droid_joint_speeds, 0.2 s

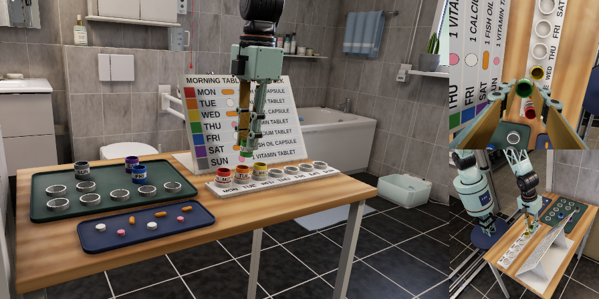R joints 12 41 109 2 30 -103, 751 -146 118, 1 1 -100, -100 0 -1, 34. Torso joints 151. Camera 52 356 356, 81 -50 -30, -51 -86 6

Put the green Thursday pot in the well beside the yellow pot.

[0.32, 0.01, 0.07, 0.00, -0.08, -0.33, 0.85, 0.000]
